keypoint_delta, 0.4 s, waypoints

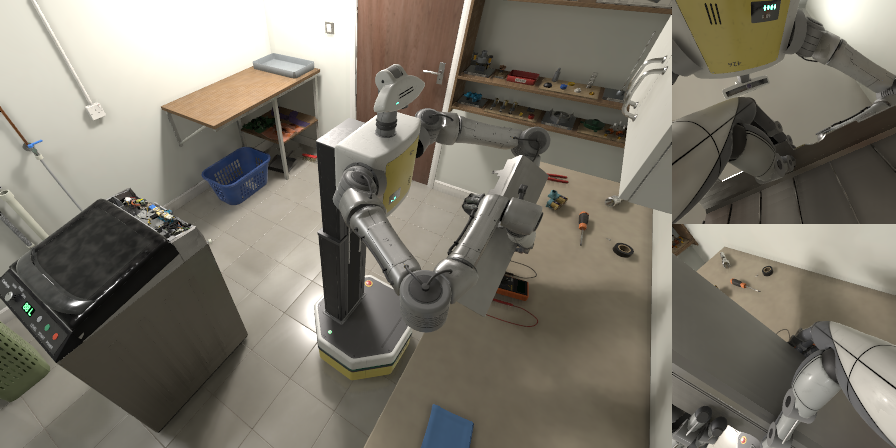R 493 752 724, -23 71 67, 87 46 -20, 104, tips 8 -20 128, 24 119 130, 6 115 132, -11 117 128. L 455 706 788, 14 -67 -73, 81 50 -31, 0, tips 17 -41 133, 26 -57 136, 7 -58 136, -11 -47 60. Base. Camera 1928, -2 70 72, 100 3 0

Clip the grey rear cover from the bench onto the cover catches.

R499499501500501499501501500t497543507i499470506m500488501r500494502 L500500499518510494484489508t498512501i500485499m499487499r500502505 B500500500
